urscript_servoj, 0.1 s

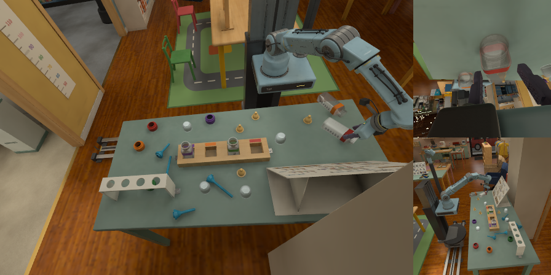R joints -16 58 18 59 -57 116 -42, 596 213 60, -39 -30 -87, 60 -80 0, 57. Torso joints 497. Base. Camera 1085 -319 806, -56 -10 -82, 1 99 -13
servoj([-0.2802, 1.0160, 0.3085, 1.0311, -0.9981, 2.0210, -0.7387])
rq_move(52)
set_torso([0.497])
set_base([0.000, 0.000, 0.0000])

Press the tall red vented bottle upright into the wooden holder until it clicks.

servoj([-0.2509, 1.0335, 0.3498, 1.1044, -0.9771, 1.9118, -0.6454])
set_torso([0.498])
set_base([0.000, 0.000, -0.0002])
